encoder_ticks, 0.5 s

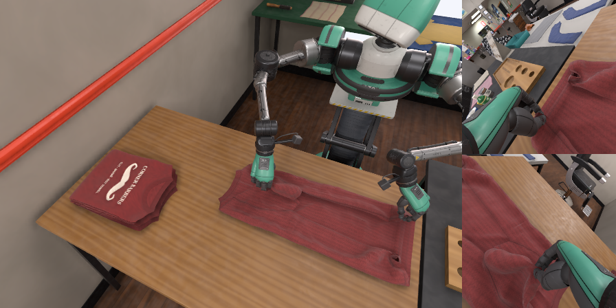R joints 104 41 -99 68 94 -64 13, 639 -232 901, -28 0 -96, 93 25 -28, 0, tips 15 46 122, 17 59 126, 4 56 125, -13 52 122, -27 53 109. L joints 88 40 -85 95 48 -105 115, 566 225 868, -1 0 -100, -44 -90 0, 0, tips 18 -43 123, 17 -53 124, 7 -45 63, -10 -43 56, -22 -42 51. Torso joints 212. Base. Camera 1256 -60 1746, -60 -31 -74, -43 90 -3
3226,2518,921,2825,3121,1320,2201,0,15,46,122,17,59,126,4,56,125,-13,52,122,-27,53,109,3045,2505,1078,3129,2593,850,3354,0,18,-43,123,17,-53,124,7,-45,63,-10,-43,56,-22,-42,51,212,0,0,2048

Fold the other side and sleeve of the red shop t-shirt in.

3183,2459,940,2710,3153,1320,2104,0,19,72,107,20,38,117,5,47,120,-13,51,122,-27,54,109,3028,2463,1089,3055,2598,820,3415,0,19,-72,106,23,-25,107,7,-45,63,-10,-42,56,-21,-41,52,212,0,0,2048
